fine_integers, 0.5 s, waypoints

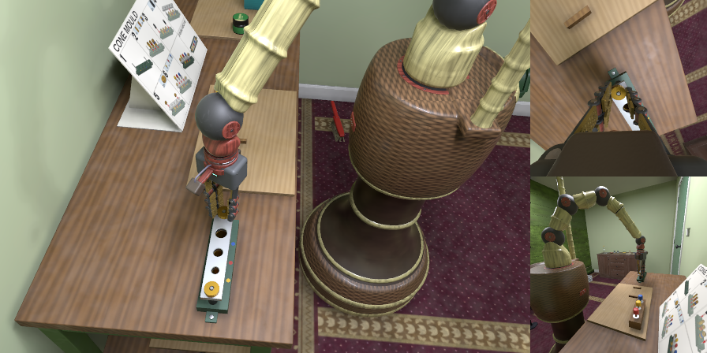R 549 362 87, 0 0 -100, -87 49 0, 28. Base. Camera 487 881 835, -3 -64 -77, -100 -1 5
54927,36197,8726,-15842,27076,-4,2782,0,0,0

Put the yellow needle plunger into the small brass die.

54928,36179,8927,-15918,27042,58,3902,-3,1,2
